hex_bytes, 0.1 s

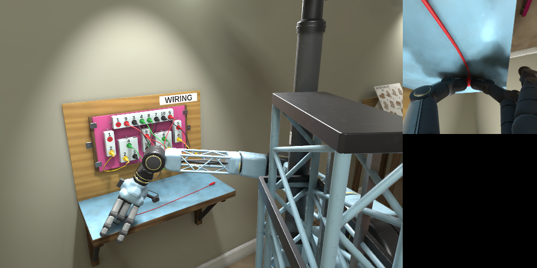R -329 595 889, -56 83 -8, 15 0 -99, 5, tips 0 -17 157, 30 110 168, 0 11 160, -30 109 169. Base. Camera 1342, 0 29 96, 100 1 0

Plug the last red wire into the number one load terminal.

7F98017F6800800800FFF8008008008007DE8168008008008007E0814800800800
